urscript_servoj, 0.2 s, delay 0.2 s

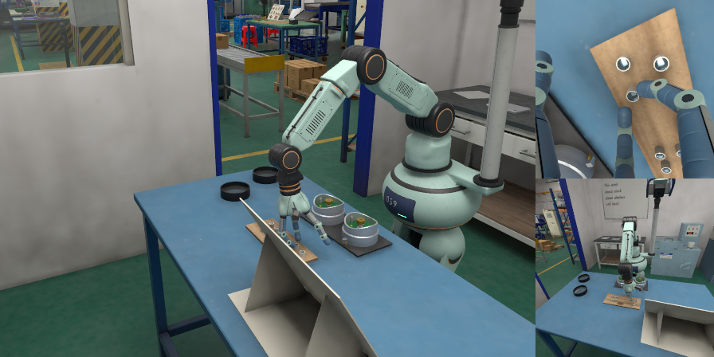R joints -4 47 84 12 50 51, 545 78 41, -11 15 -98, 56 -80 -19, 73, tips 0 -88 144, 20 12 146, -19 11 147. Torso joints 312. Base. Camera 1201 1089 749, -44 -81 -39, -88 48 0
servoj([-0.0688, 0.8202, 1.4737, 0.2010, 0.8697, 0.8892])
rq_move(124)
set_thumb([0.000, -0.088, 0.144])
set_index([0.020, 0.012, 0.146])
set_middle([-0.019, 0.011, 0.147])
set_torso([0.312])
set_base([0.000, 0.000, 0.0000])

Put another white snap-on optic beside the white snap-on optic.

servoj([-0.0689, 0.8437, 1.4715, 0.2060, 0.8461, 0.8826])
rq_move(127)
set_thumb([0.000, -0.085, 0.146])
